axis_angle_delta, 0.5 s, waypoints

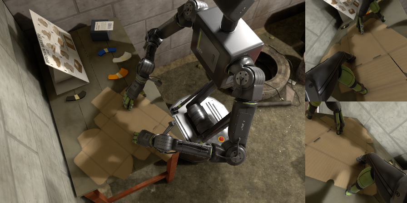R 443 -59 816, 1 4 -100, 94 34 2, 96, tips 15 -12 123, 21 106 124, 4 107 125, -13 107 122, -28 104 102. L 481 170 816, -3 -5 -100, -55 83 -2, 96, tips 16 12 123, 21 -106 124, 5 -110 125, -13 -107 122, -28 -104 102. Base. Camera 613 589 1995, -18 -45 -87, -91 41 -2

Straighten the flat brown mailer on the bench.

right position: -1.8 0.8 0.2; rotation: 0.00 0.11 -0.99 8.2; thumb: 0.0 0.0 0.0; middle: 0.0 -0.7 0.1
left position: 1.4 0.2 0.0; rotation: 0.11 0.10 -0.99 8.1; thumb: 0.0 -0.1 0.0; middle: -0.2 0.8 0.2
base: 0.0 0.1 0.0
